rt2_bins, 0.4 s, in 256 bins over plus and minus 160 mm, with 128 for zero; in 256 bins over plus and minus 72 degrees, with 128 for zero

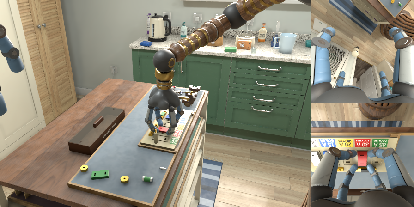R 529 -128 56, -1 0 -100, 58 81 0, 53, tips 0 -37 179, 36 0 179, 0 36 178, -36 0 179. L 522 553 510, 0 0 -100, 0 -100 0, 195, tips 0 110 179, 110 0 179, 0 -110 179, -110 0 179. Base. Camera 92 719 664, 44 -77 -46, -87 -48 -2

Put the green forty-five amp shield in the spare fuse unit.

0 127 127 135 128 128 128 184 128 128 128 128 128 128 128 128 128 128 128 128 128 128 128 128 128 128 0 128 128 128 128 128 128 128 128 128 128 128 128 128 128 128
